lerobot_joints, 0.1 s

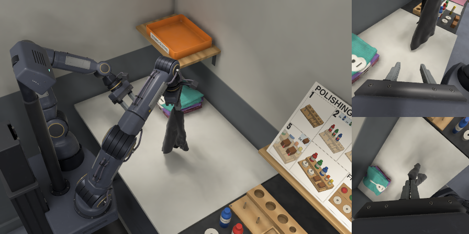R joints -15 16 18 64 -29 98 69, 466 -164 359, 24 0 -97, -69 -71 -17, 2. L joints -12 -1 -1 121 28 40 -72, 394 74 187, 33 -65 -69, -87 -48 4, 53. Torso joints 400. Base. Camera -160 -1043 1404, 40 57 -72, 83 -55 3
{"right_j1.pos": -14.8, "right_j2.pos": 15.7, "right_j3.pos": 17.8, "right_j4.pos": 63.6, "right_j5.pos": -29.4, "right_j6.pos": 98.3, "right_j7.pos": 69.3, "right_grip.pos": 2, "left_j1.pos": -12.4, "left_j2.pos": -1.3, "left_j3.pos": -1.5, "left_j4.pos": 120.7, "left_j5.pos": 28.1, "left_j6.pos": 39.7, "left_j7.pos": -71.5, "left_grip.pos": 48, "t1.pos": 399.5, "forward.pos": 0.0, "left.pos": 0.0, "turn_left.pos": 0.0}

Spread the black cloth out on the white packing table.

{"right_j1.pos": -15.4, "right_j2.pos": 15.7, "right_j3.pos": 16.3, "right_j4.pos": 63.4, "right_j5.pos": -29.0, "right_j6.pos": 97.7, "right_j7.pos": 78.4, "right_grip.pos": 5, "left_j1.pos": -13.4, "left_j2.pos": -2.8, "left_j3.pos": -0.4, "left_j4.pos": 123.6, "left_j5.pos": 29.6, "left_j6.pos": 35.0, "left_j7.pos": -70.1, "left_grip.pos": 48, "t1.pos": 399.5, "forward.pos": 0.1, "left.pos": 0.2, "turn_left.pos": 0.0}
